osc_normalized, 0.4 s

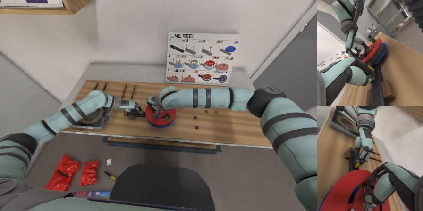R 451 67 70, 0 0 -100, 70 71 0, 7, tips 13 24 91, 16 49 92, 6 38 52. L 443 159 39, 8 -29 -95, -25 92 -30, 0, tips 12 -43 102, 19 -46 105, 4 -40 103. Base. Camera 124 6 588, 56 6 -83, 8 -100 -1

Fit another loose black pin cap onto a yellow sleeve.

[-0.004, 0.000, -0.004, 0.001, -0.006, -0.010, 0.65, 0.005, -0.018, -0.003, -0.006, 0.045, -0.002, 0.000, -0.006, 0.032, 0.000, 0.000, 0.000, 0.000, 0.000, 0.000, 1.00, 0.000, 0.000, 0.000, 0.000, 0.000, 0.000, 0.000, 0.000, 0.000, 0.000, 0.000, 0.000]
